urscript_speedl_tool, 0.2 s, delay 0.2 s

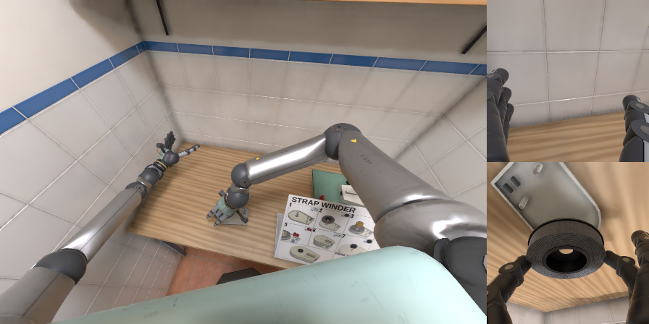R -80 686 302, -27 93 25, -66 1 -75, 82, tips 0 -53 145, 23 78 145, 0 47 146, -23 78 145. L -296 562 589, 42 -3 91, 91 6 -42, 126, tips 0 76 145, 23 -74 147, 0 -74 147, -23 -74 147. Camera 766, 0 77 63, 100 0 0

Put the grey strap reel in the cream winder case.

speedl(in_tool([0.021, 0.001, 0.054, 0.00, 0.00, 0.00]), a=5) # right
rq_move(119) # right
set_thumb([0.000, 0.000, 0.000]) # right
set_index([0.000, 0.000, 0.000]) # right
set_middle([0.000, 0.000, 0.000]) # right
set_ring([0.000, 0.000, 0.000]) # right
speedl(in_tool([0.000, 0.000, 0.000, 0.00, 0.00, 0.00]), a=5) # left
rq_move(0) # left
set_thumb([0.000, 0.000, 0.000]) # left
set_index([0.000, 0.000, 0.000]) # left
set_middle([0.000, 0.000, 0.000]) # left
set_ring([0.000, 0.000, 0.000]) # left
